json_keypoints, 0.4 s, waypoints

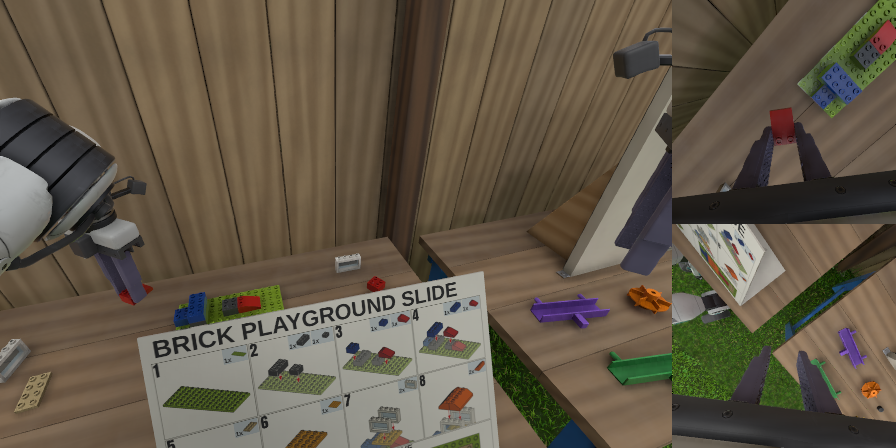R 481 -304 323, 0 0 -100, 91 -41 0, 38. L 556 460 94, 0 1 -100, -26 -97 -1, 30. Base. Camera 158 9 552, 83 9 -56, 11 -99 0
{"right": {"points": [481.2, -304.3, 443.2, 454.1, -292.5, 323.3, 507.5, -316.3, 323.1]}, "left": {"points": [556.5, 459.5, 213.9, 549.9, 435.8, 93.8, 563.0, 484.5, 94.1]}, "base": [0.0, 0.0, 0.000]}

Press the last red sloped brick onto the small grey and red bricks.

{"right": {"points": [481.3, -304.3, 443.2, 454.2, -292.4, 323.3, 507.6, -316.1, 323.1]}, "left": {"points": [582.5, 368.5, 220.5, 568.7, 353.0, 100.5, 596.6, 382.4, 100.4]}}
